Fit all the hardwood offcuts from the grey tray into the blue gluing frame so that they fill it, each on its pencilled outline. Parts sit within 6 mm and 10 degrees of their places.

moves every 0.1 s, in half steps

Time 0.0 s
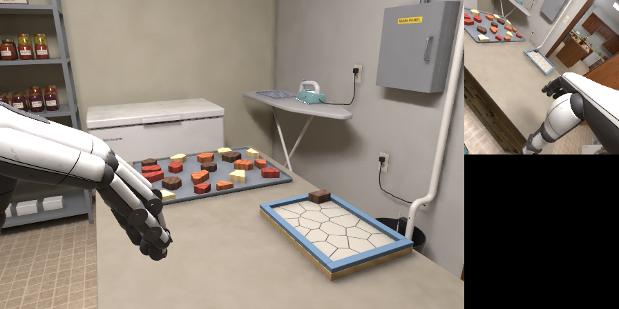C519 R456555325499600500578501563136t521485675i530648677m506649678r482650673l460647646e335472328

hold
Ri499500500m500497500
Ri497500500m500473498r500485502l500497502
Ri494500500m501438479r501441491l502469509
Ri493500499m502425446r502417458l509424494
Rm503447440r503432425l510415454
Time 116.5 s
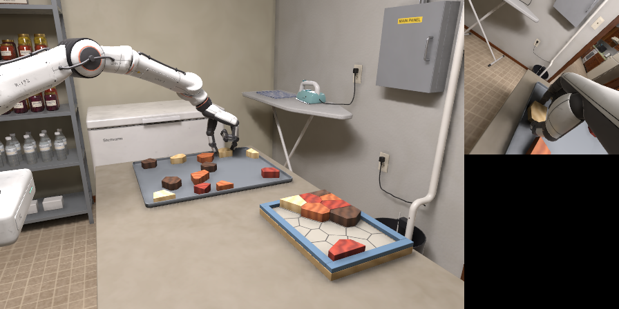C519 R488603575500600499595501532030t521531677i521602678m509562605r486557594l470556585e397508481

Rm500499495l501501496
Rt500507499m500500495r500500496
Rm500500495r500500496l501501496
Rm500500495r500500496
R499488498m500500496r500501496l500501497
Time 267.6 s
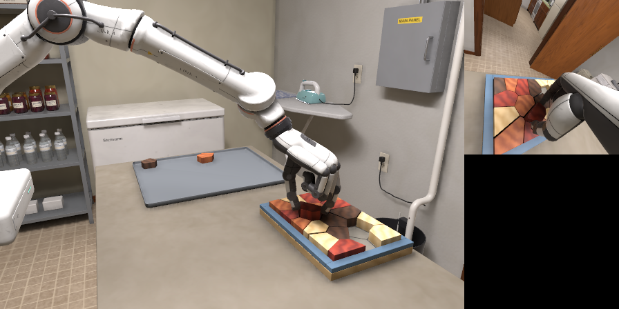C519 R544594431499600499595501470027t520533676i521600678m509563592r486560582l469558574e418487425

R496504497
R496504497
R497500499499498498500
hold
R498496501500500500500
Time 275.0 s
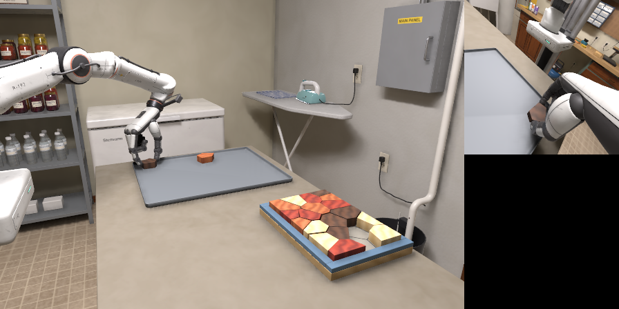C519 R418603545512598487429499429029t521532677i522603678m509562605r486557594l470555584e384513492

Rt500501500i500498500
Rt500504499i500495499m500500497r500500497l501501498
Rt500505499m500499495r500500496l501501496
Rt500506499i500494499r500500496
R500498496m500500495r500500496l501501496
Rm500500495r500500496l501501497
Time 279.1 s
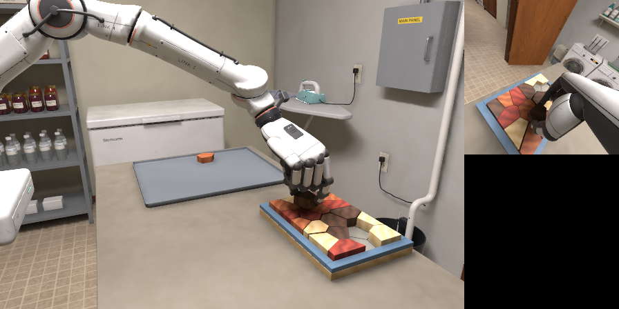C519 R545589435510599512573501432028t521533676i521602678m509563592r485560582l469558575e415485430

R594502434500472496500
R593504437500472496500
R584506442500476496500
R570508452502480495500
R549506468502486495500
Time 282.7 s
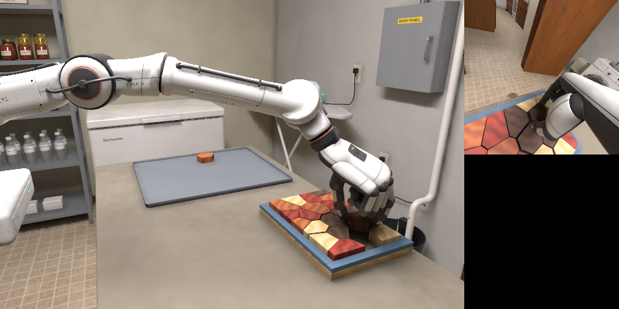C519 R569595419507599515588501452028t520533676i521602678m509563592r485560582l469558574e431517418

hold
Rt501504500i501496500
R498498501t500501500i500499500
Rt500499500i500501500
Rt500499500i500501500
Rt500498500i500502500
hold
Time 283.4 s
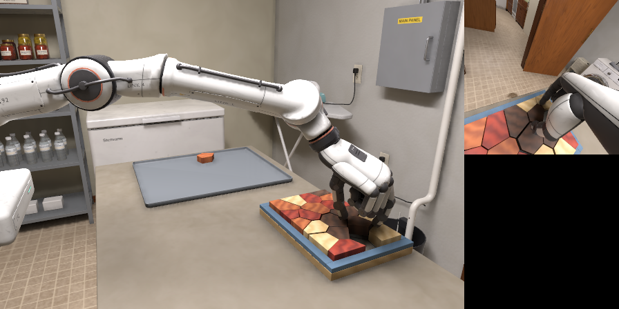C519 R569595420507599515588501452031t520531677i521603678m509563592r485560582l469558574e431517418

Rt501497500i500501500m500499505r500498503l501498503
Rm500499508r501496505l501498506
Rm500499510r500498508l500499505
Rm500500508r500500506l500500504
Rm500500505r500501505
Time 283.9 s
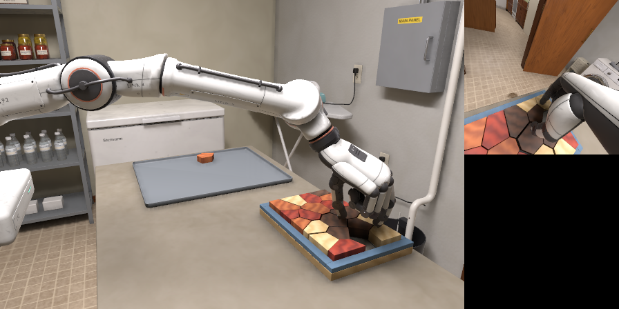C519 R569595420507599515588501452033t521529677i521604678m509562602r486557590l469557581e431517418

Rr500500503l501500502
Rm500500501r500500503l501500502
Rm500500501
R497494499l500499502
R495490503
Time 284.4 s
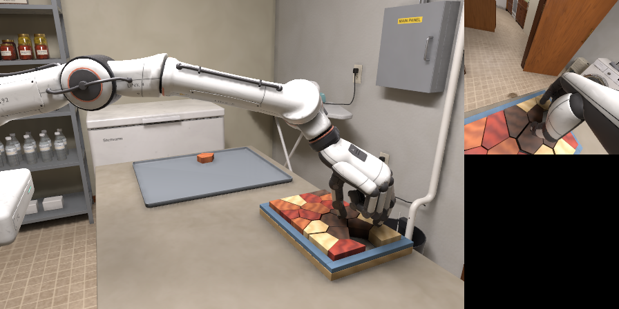C519 R569595420507599515588501452033t521529677i522604678m509562605r486557594l469556584e431517418

R485484515
R474482532498498501500t501497500i500502500
R461484554l501500500
R451488568496498502500i500502500
R442492580496498502500
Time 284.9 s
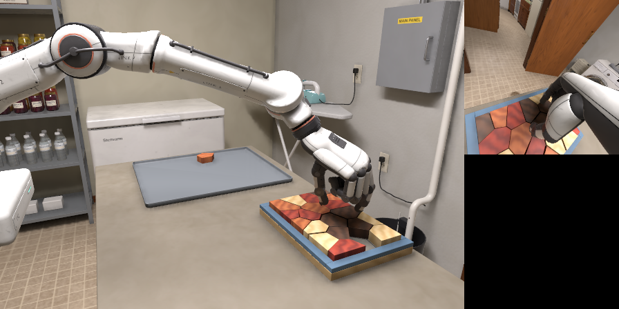C519 R562592430506599514588501453037t522526677i522606678m509562605r486557594l470556584e426503423

R436494588496498502500
R433496594496496502500
R436498590496496502500
R436500590497498504500
R434500591497498504500
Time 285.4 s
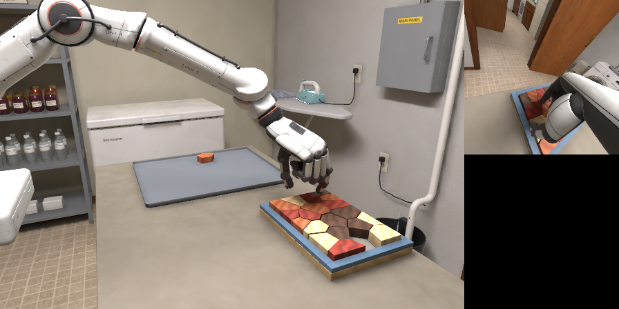C519 R545591454506599511590500455037t522526677i522607678m509562605r486557594l470556584e416488434

R435498593497496504500
R436498590497496504500
R434498591497496504500
R436500590497496504500
R434500591497498504500
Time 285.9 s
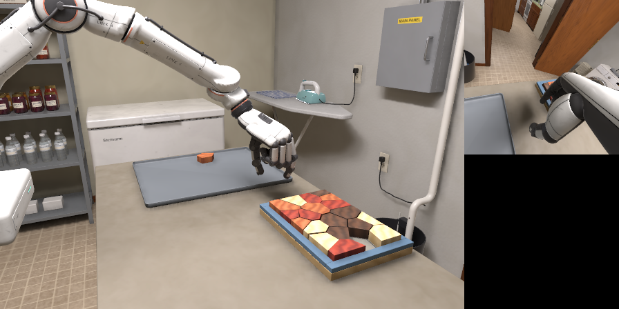C519 R527591480504600508591500458037t522526677i522607678m509562605r486557594l470556584e408481445

R437500589497498504500
R437498589497496504500
R435498593497496504500
R436498590496496502500
R436498590
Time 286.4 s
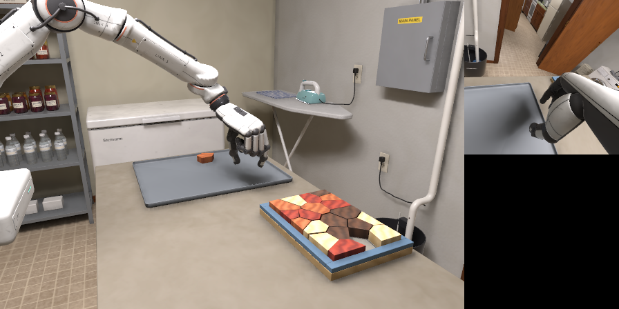C519 R508591507502600505592500461037t522526677i522607678m509562605r486557594l470556584e400480456

R434498591499496503500
R435498589497496504500
R436498590
R436500588496496502500
R436504588
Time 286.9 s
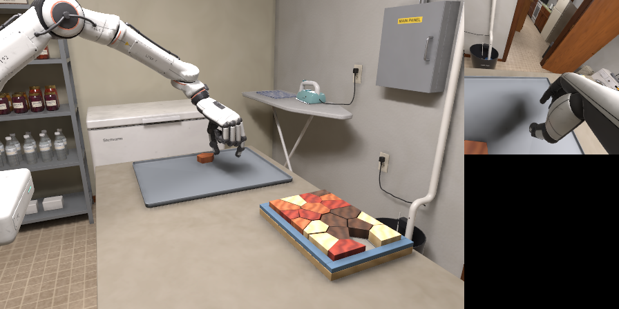C519 R491591532501600502593499464037t522526677i522607678m509562605r486557594l470556584e394483467

R436506588499496503500
R435510589497496504500
R438512587
R444514577498498501500
R454514562
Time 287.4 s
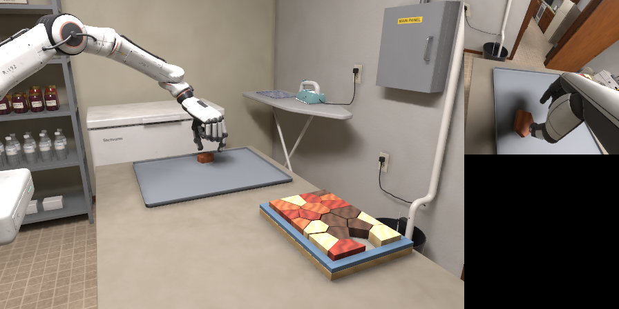C519 R474595555500600499594499465037t522526677i522607678m509562605r486557594l470556584e388493480

R469512542501498502500
R479510528501498502500
R491504512
hold
hold
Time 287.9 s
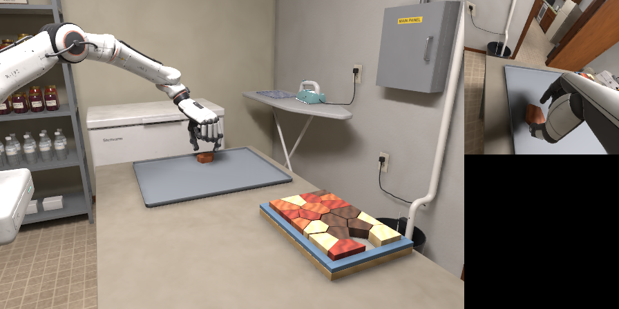C519 R471597561500600499594500466037t522526677i522607678m509562605r486557594l470556584e386499484

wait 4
R500498496
hold
hold
hold
R498502496
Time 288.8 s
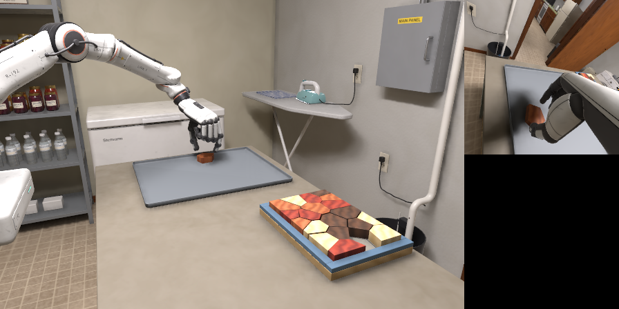C519 R471597560499600499594500466037t522526677i522607678m509562605r486557594l470556584e387498484

R498506496
R500514496
R501520497
R499522498
R499516498t500504500i500497500
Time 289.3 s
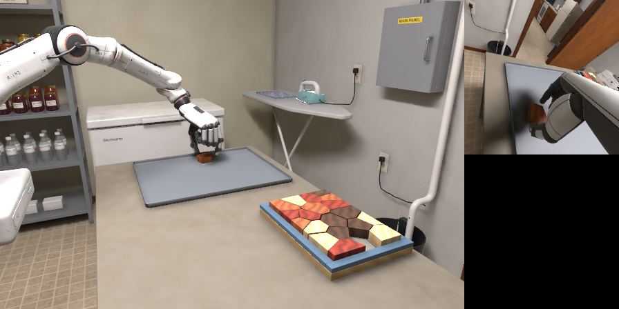C519 R471602560499600499594500466037t522526677i522607678m509562605r486557594l470556584e387500485

R498508496t500506500i500495500
R498502496i500495500
R499500498t500505500i500495500
Rt500503499i500497499m500500499r500500499
Rt500505499i500494499m500500496r500500496l500500497
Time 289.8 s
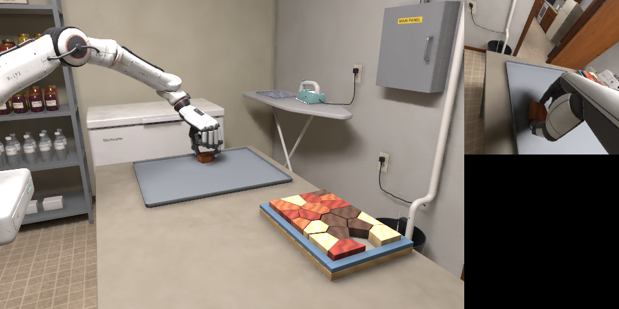C519 R471603560499600499594500466031t521530677i522603678m509562605r486557594l470556584e387501485

Rm500499495l501500496
Rt500506499m500500495r500500496l501501496
Ri501494499m500500495r500500496l501501496
R498496496m500500496r500500496
R498488496m500500496r500501496l500501497
